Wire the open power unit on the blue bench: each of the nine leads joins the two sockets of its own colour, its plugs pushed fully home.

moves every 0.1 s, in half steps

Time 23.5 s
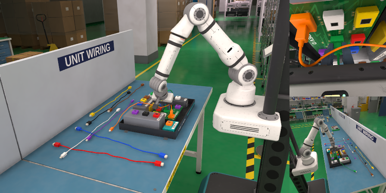C521 R522643573521581554408498538018e555516549

R501504502
R501502502
hold
hold
hold
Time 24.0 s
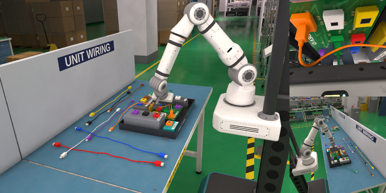C521 R522643573521582554408498539018e556515549

R501502502500500500512
hold
hold
hold
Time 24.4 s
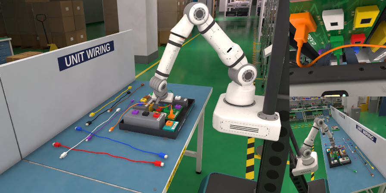C521 R522644573521582554408499539030e556515550

R498484490
R491460473
R493428462
R503404460
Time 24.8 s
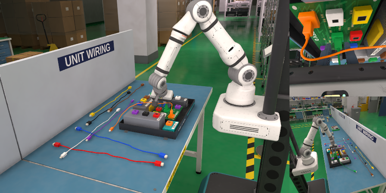C521 R521639570521582553408499538030e560512548

R516388472500500500508
R527380487
R502396499
R447424509
